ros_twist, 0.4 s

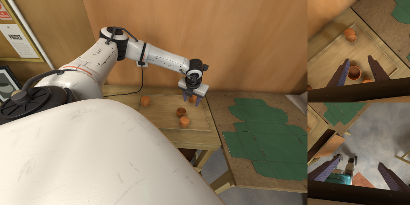R 389 -206 1276, 0 0 -100, 0 -100 0, 128. L 568 372 883, 34 12 -93, 33 -94 0, 60. Base. Head 57 44. Camera 115 69 1359, 39 60 -69, 84 -55 0

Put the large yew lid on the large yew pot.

right_twist: {linear: {x: 0.000, y: 0.000, z: 0.000}, angular: {x: 0.00, y: 0.00, z: 0.00}}
right_gripper: {position: 0.128}
left_twist: {linear: {x: -0.166, y: -0.101, z: -0.021}, angular: {x: 0.00, y: 0.01, z: 0.00}}
left_gripper: {position: 0.060}
cmd_vel: {linear: {x: 0.000, y: 0.000}, angular: {z: 0.000}}
head: {pan: 0.00, tilt: 0.00}
